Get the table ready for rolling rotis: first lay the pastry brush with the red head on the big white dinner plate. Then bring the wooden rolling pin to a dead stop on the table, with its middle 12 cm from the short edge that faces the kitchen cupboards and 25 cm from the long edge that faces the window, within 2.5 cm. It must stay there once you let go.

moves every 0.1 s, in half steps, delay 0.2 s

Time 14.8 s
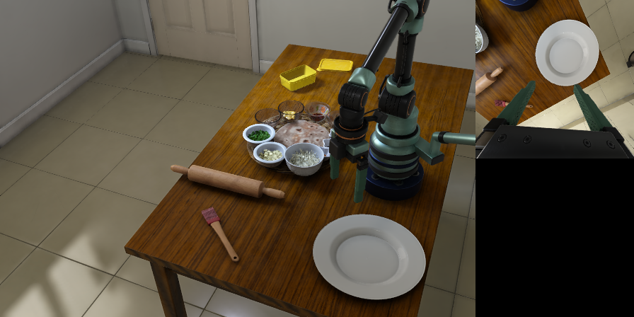C539 R547700462500600501544500410080

hold
R489506503500494500500
R471514506500486500494
R452522508500478500500
R438530511500470500490
R430534514500464500500
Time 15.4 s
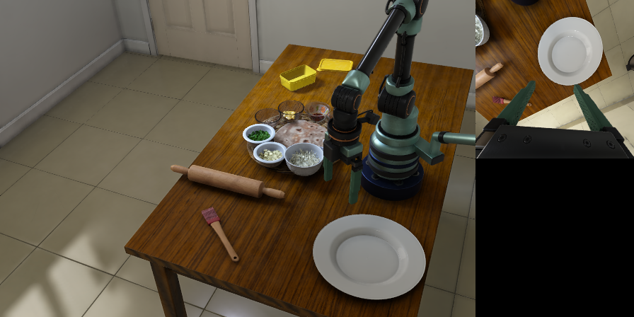C539 R542702463500600501550500414079

R430534514499462501496
R431532513499462501500
R431532513500462500496
R433532511500464500500
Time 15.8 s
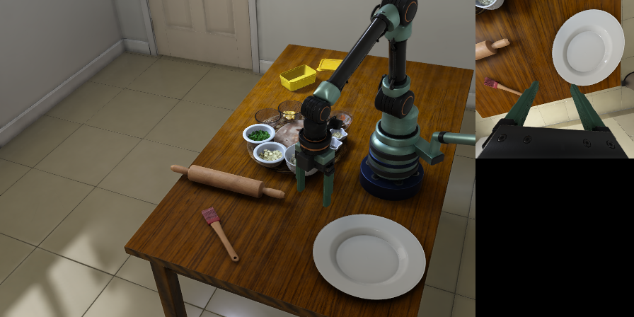C539 R527710466500600500572500430066

R435532511499464501497
R435532511499462501500
R437532513499462501496
R438532511499462501500
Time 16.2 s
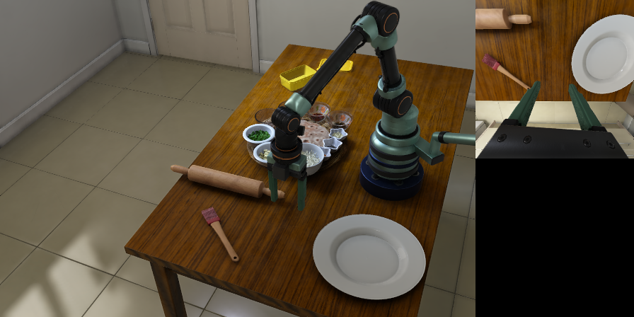C539 R512717468501600500588500453059

R440532510499462501497
R441534511500462500500
R441534511500462500496
R441536511499464501500
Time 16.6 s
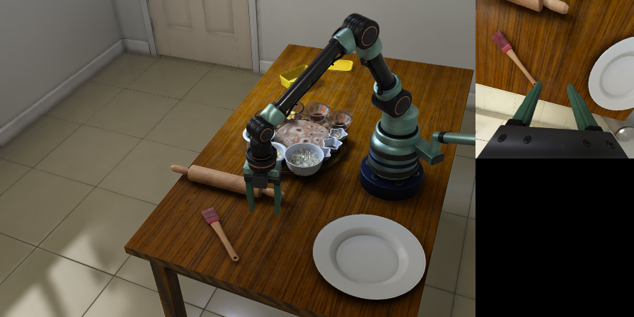C539 R499724471501600500598500481052

R442538512499464501497
R444540511499462501500
R444544511499462501500
R445544509499464501500
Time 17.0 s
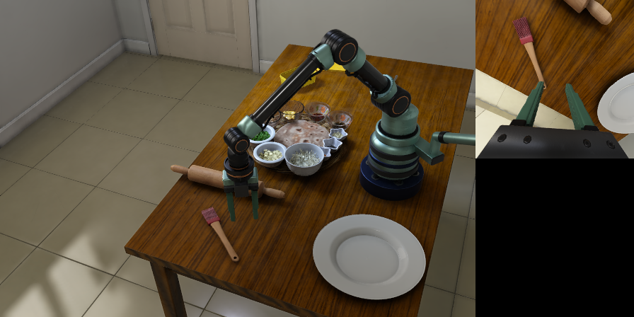C539 R486732474501600500600499509045

R451540509499468501497
R461532507499474501500
R475522504499482501500
R486512503500490500500
